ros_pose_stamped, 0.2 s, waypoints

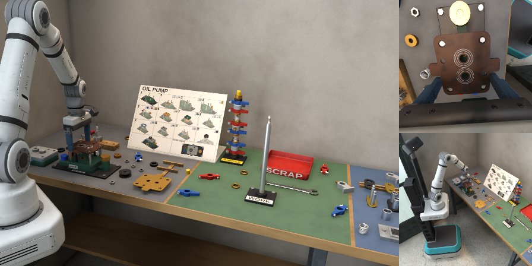R 401 338 902, 0 1 -100, -87 -49 0, 95. Base. Camera -112 -967 1459, 62 70 -35, 76 -65 3
pose: {position: {x: 0.4008, y: 0.3376, z: 0.9025}, orientation: {x: -0.864, y: 0.504, z: 0.003, w: 0.003}}
gripper: {position: 0.0953}
base: {forward: 0.0000, left: 0.0000, turn_left: 0.000}

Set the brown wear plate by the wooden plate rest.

pose: {position: {x: 0.4008, y: 0.3367, z: 0.9183}, orientation: {x: -0.864, y: 0.503, z: 0.002, w: 0.001}}
gripper: {position: 0.0855}
